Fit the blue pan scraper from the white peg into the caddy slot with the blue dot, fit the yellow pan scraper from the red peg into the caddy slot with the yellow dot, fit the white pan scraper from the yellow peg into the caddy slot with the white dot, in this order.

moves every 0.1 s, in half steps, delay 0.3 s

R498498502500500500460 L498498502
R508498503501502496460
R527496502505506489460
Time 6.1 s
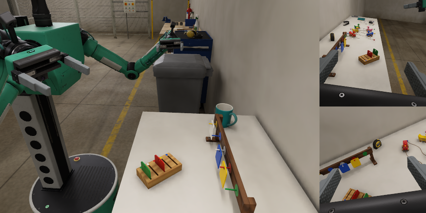C528 R447544362588529462458506409110e355605353 L512560507490507401401506510110e452614592

R555496503507508481480
R579498505510510472500
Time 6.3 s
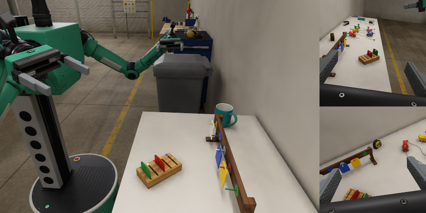C528 R447544362588529462458507409097e355605353 L512560507490507401401506510110e452614592

R596502509509510466500e531494494
R603506512505506461500e543508504
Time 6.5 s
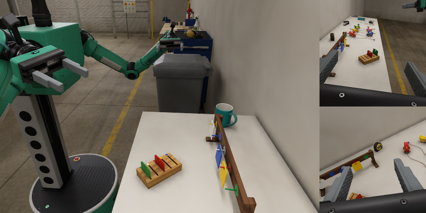C528 R451544362588525460456511411067e356604353 L512560507490507401401506510110e452614592

R607508513500500460500e548528514
R605512516495494462500e552548527
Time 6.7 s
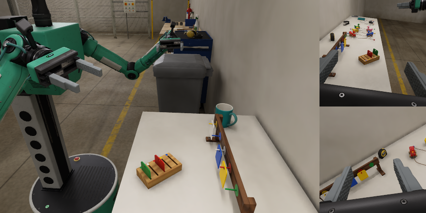C528 R461544362589518457454519413067e358602352 L512560507490507401401506510110e452614592

R599514519489486465500e552558539
R596516523484480470500e544556540
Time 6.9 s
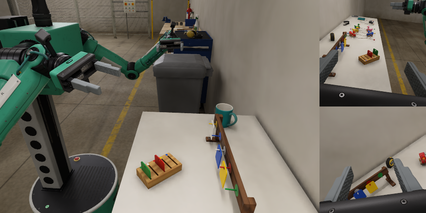C528 R472545363589506456456527414067e362603352 L512560507490507401401506510110e452614592

R588516524483474476500e534540530
R582516525481468482500e524518515
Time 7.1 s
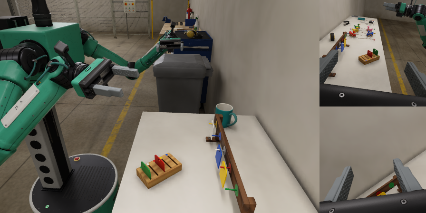C528 R484547365591493458462531413067e368607354 L512560507490507401401506510110e452614592

R574518524482466486500e518494498
R568520523483464492500e512472482
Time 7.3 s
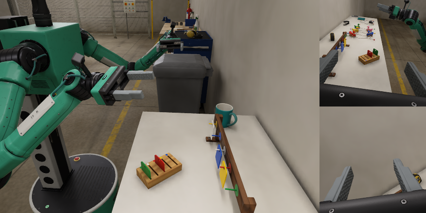C528 R494548367592482466472529408067e372613358 L512560507490507401401506510110e452614592

R560522522484464498500
R554526523486462502500
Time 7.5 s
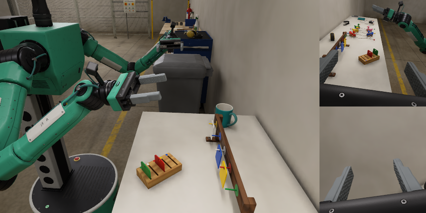C528 R503550369594474478485524404067e375615360 L512560507490507401401506510110e452614593

R548530524489462508500
R543534522490464514500
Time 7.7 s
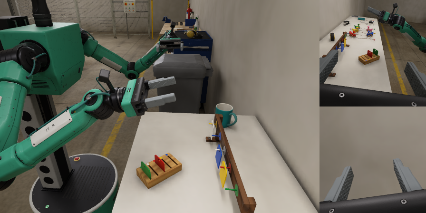C528 R510553372596472492497518402067e376613359 L512560507490507401401506510110e452614593

R537534519490468516500
R530532514492472515500
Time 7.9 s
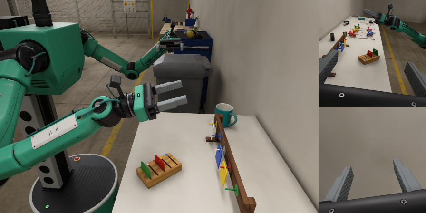C528 R516556374596473507511513401067e377606355 L512560507490507401401506510110e452614593

R524530511494478517500
R519528507497482519500
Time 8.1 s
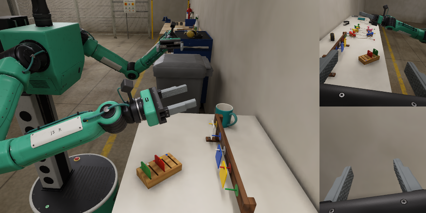C528 R521560377596478520522510403067e378595349 L512560507490507401401506510110e452614593

R517528508497484521500e529428490
R517530510495484521500e532440496
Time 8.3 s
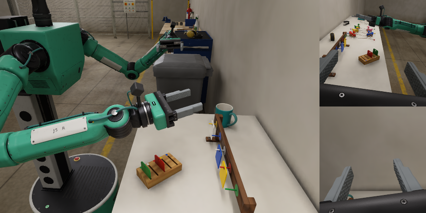C528 R524564379594484529531510405067e380585346 L512560507490507401401506510110e452614593

R522534511493486525500e538450501
R524540511494488529500
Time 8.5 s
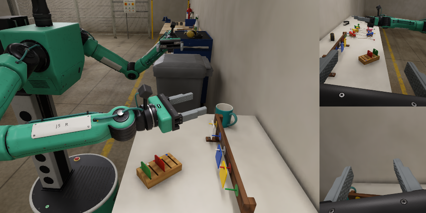C528 R527567379593491536536511408067e382576344 L512560507490507401401506510110e452614593

R524544513494490533500
R524542511493494535500
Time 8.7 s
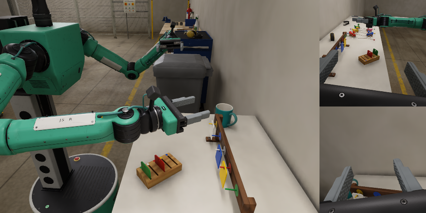C528 R529571380591499541541512410067e385570343 L512560507490507401401506510110e452614593

R523540509491498538500
R521538509491502540500
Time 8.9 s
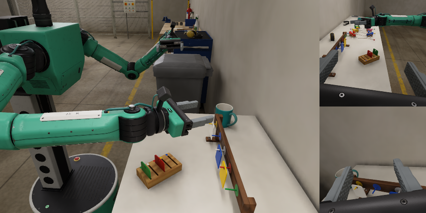C528 R532575381589510545543514411067e389565343 L512560507490507401401506510110e452614593

R521538507489506540500
R517538506489510538500
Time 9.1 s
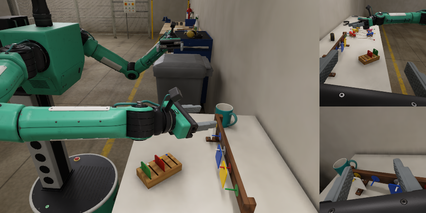C528 R535580382586522546543517411067e393559344 L512560507490507401401506510110e452614593

R513538506489514536500e557422534
R511536505489516534500e556426539
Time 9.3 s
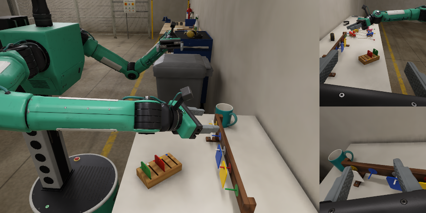C528 R537584383582536544540520410067e398552346 L512560507490507401401506510110e452614593

R508534503486518532500e552442539
R504538501484520532500e552458539
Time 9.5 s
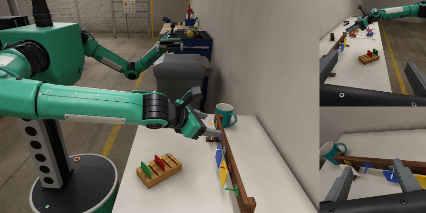C528 R539589383578549539533521408067e404545348 L512560507490507401401506510110e452614593

R502534502484522528500e552462541
R502530502481524527500e550468542
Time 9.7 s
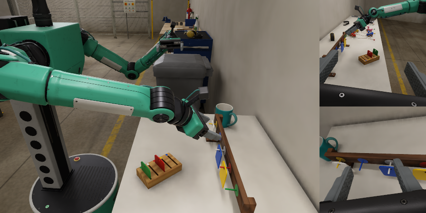C528 R541593383574559532525520405067e409537352 L512560507490507401401506510110e452614593

R500524500481526523500e546476538
R497520496482524519500e541482535
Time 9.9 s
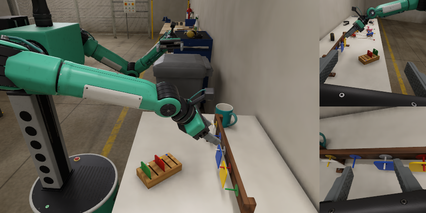C528 R541597383568569523516517403067e413532356 L512560507490507401401506510110e452614593

R497512494484520514500e534490530
R497504496489516510500e525498521
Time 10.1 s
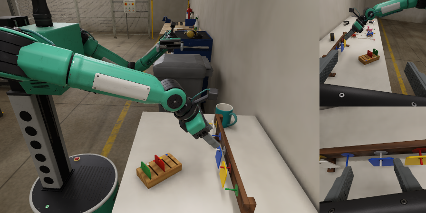C528 R542600382563576512506511401067e418528360 L512560507490507401401506510110e452614593

R498502498493510505500
hold
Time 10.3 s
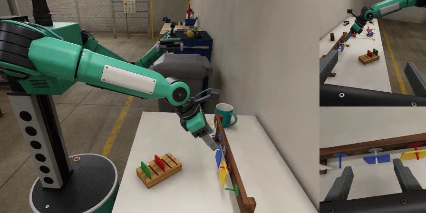C528 R542602382559581502497505400067e422526363 L512560507490507401401506510110e452614593

hold
hold
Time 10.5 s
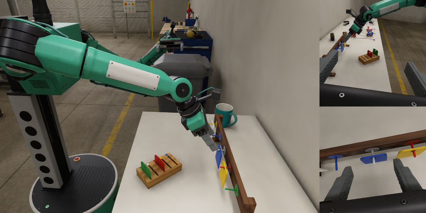C528 R542603381557582496492501400067e424525365 L512560507490507401401506510110e452614593

hold
hold
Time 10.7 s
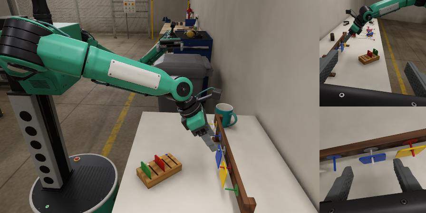C528 R542603381556582495491500400067e424525366 L512560507490507401401506510110e452614593

R497494505
R495494505
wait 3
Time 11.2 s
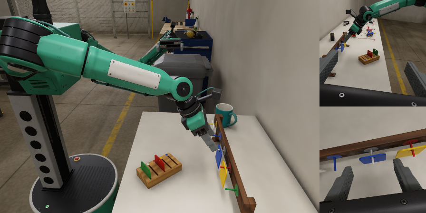C528 R542603381556582495491500400067e424525366 L512560507490507401401506510110e452614593

R506518499e512528498
R516538498500498500500e520552497
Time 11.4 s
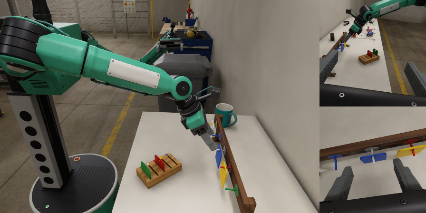C528 R541603381556582495491500400067e424524366 L512560507490507401401506510110e452614593

R522552495e524566499
R524550497500498500500e527568502
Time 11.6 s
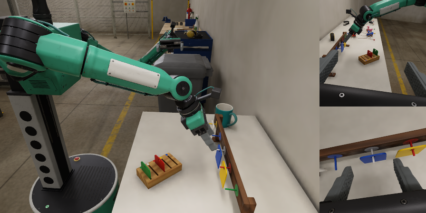C528 R542603381556582495491500400067e424524366 L512560507490507401401506510110e452614593

R520538497e521552505
R514524500e517536508
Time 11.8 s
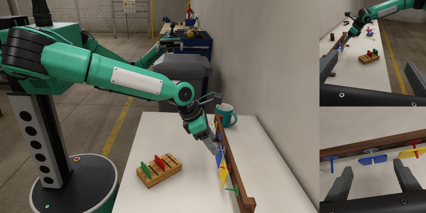C528 R544608381556583495492500400067e426529365 L512560507490507401401506510110e452614593

R506508501
hold
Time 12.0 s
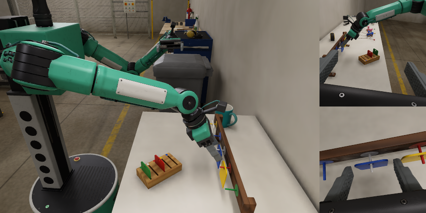C528 R547614381556583496493500400067e428536365 L512560507490507401401506510110e452614593

hold
R496498503
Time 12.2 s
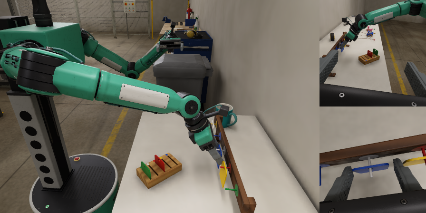C528 R548616380556583496493500400067e430540365 L512560507490507401401506510110e452614593

R496498503500500500482
hold
hold
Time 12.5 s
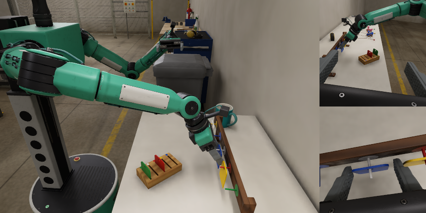C528 R548616380556583496493500400067e430540365 L512560507490507401401506510110e452614593

hold
R496498503500500498493
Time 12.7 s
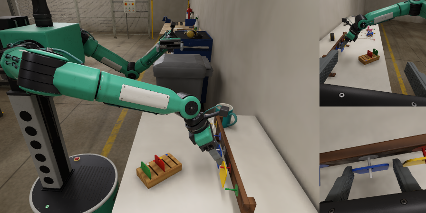C528 R548616380556583496493500400055e430540365 L512560507490507401401506510110e452614593

R486494504500500498504e495510493
R472490504500498500500e481516480
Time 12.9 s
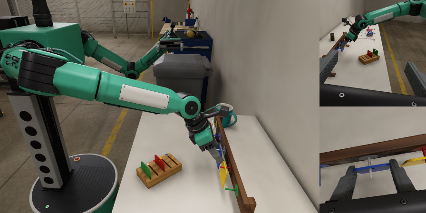C528 R548616380556583496493500400054e430540365 L512560507490507401401506510110e452614593

R457482508500492500500
R445476510500486500500
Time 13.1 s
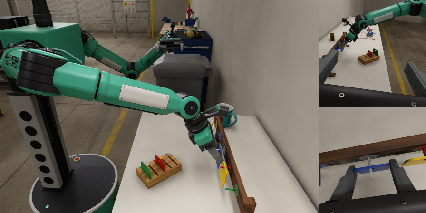C528 R548616381557582496493500400054e430540365 L512560507490507401401506510110e452614593

R441468514500476498500
R444470516502468498500
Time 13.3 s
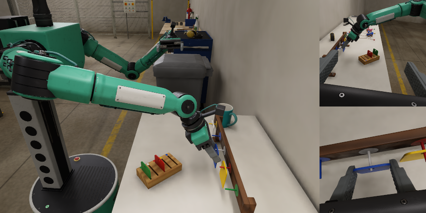C528 R545615381557582497494500400054e427541363 L512560507490507401401506510110e452614593

R448474519502464498500
R450484521502462498500
